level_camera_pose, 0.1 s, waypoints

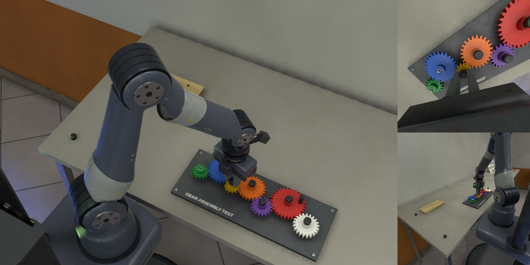R 92 1107 719, 0 100 1, 72 0 -70, 18. Base. Camera 1177, 0 78 62, 100 0 0
R523777430500600501572500430018 B500500500

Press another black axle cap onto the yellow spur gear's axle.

R523777430501600500572500431000 B501501500
